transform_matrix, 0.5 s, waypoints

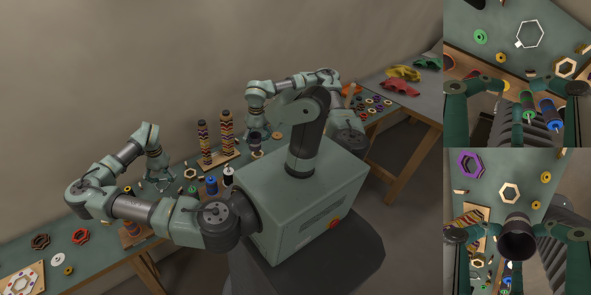R 425 -178 173, 0 0 -100, -96 27 0, 50, tips 0 -33 139, 29 16 136, -28 16 136. L 478 240 139, -1 -1 -100, 84 -54 0, 42, tips 0 29 133, 25 -15 132, -25 -14 132. Base. Camera -229 330 924, 64 -33 -69, -52 -85 -7
right matrix: -0.266 -0.964 -0.003 0.425 -0.964 0.266 -0.002 -0.178 0.003 0.003 -1.000 0.173; gripper: 0.050; thumb: 0.000 -0.033 0.139; index: 0.029 0.016 0.136; middle: -0.028 0.016 0.136
left matrix: 0.541 0.841 -0.006 0.478 0.841 -0.541 -0.005 0.240 -0.008 -0.002 -1.000 0.139; gripper: 0.042; thumb: 0.000 0.029 0.133; index: 0.025 -0.015 0.132; middle: -0.025 -0.014 0.132
base: 0.000 0.000 0.000

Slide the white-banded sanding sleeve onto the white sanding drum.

right matrix: -0.011 -1.000 0.000 0.390 -1.000 0.011 0.001 -0.011 -0.001 0.000 -1.000 0.201; gripper: 0.035; thumb: 0.000 -0.027 0.137; index: 0.020 0.012 0.133; middle: -0.020 0.012 0.132
left matrix: 0.355 0.935 0.001 0.570 0.935 -0.355 -0.002 0.390 -0.002 0.002 -1.000 0.112
